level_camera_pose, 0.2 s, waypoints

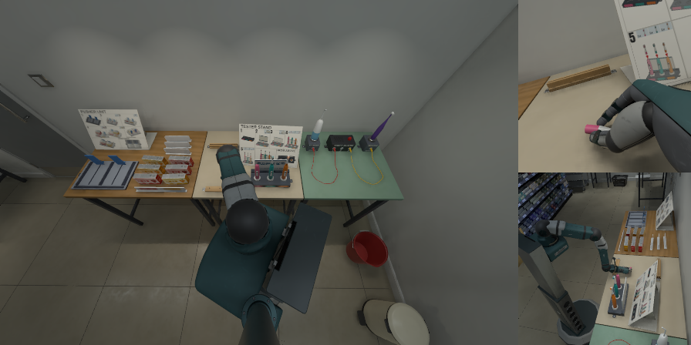R -237 1032 665, -71 58 40, 50 0 87, 2, tips 15 33 124, 16 58 126, 6 44 69. Base. Head -64 57. Camera 1055, 0 84 54, 100 0 0
R441758416429558540550500587002t500500500i500500500m500500500 B500500500 E500500

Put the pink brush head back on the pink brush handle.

R440751416429558541550500587001t500504499i500496499
